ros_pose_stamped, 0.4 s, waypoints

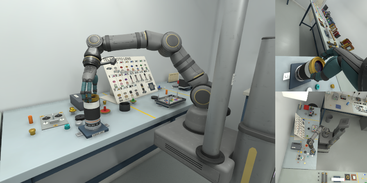R 292 412 142, 1 0 -100, -69 72 -1, 51, tips 13 7 105, 21 70 105, 5 71 105. Base. Camera -224 624 314, 73 -63 -27, -65 -76 2
pose: {position: {x: 0.2919, y: 0.4121, z: 0.1422}, orientation: {x: -0.374, y: 0.927, z: -0.002, w: 0.004}}
gripper: {position: 0.0510}
thumb: {thumb_x: 0.0134, thumb_y: 0.0072, thumb_z: 0.1047}
index: {index_x: 0.0206, index_y: 0.0702, index_z: 0.1050}
middle: {middle_x: 0.0049, middle_y: 0.0713, middle_z: 0.1051}
base: {forward: 0.0000, left: 0.0000, turn_left: 0.000}

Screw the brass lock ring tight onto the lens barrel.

pose: {position: {x: 0.2922, y: 0.4121, z: 0.1424}, orientation: {x: 0.101, y: 0.995, z: 0.000, w: -0.001}}
gripper: {position: 0.0362}
thumb: {thumb_x: 0.0143, thumb_y: 0.0353, thumb_z: 0.0992}
index: {index_x: 0.0190, index_y: 0.0562, index_z: 0.1032}
middle: {middle_x: 0.0045, middle_y: 0.0563, middle_z: 0.1020}
base: {forward: 0.0000, left: 0.0001, turn_left: 0.000}
